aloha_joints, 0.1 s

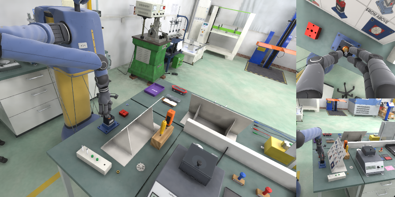R joints 108 50 -116 128 -69 -4 -130, 628 -236 118, 12 6 -99, 43 -90 -1, 14, tips 0 -20 177, 15 19 178, -15 15 177. Torso joints 702. Base. Camera 1223 -786 826, -40 72 -57, 80 57 15
[1.889, 0.867, -2.017, 2.228, -1.201, -0.061, -2.271, 0.09, 0.000, -0.020, 0.177, 0.015, 0.019, 0.178, -0.015, 0.015, 0.177, 0.702, 0.000, 0.000, 0.000]

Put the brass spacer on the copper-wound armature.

[1.889, 0.866, -2.017, 2.228, -1.201, -0.061, -2.271, 0.12, 0.000, -0.021, 0.177, 0.015, 0.020, 0.178, -0.015, 0.019, 0.178, 0.702, 0.000, 0.000, 0.000]
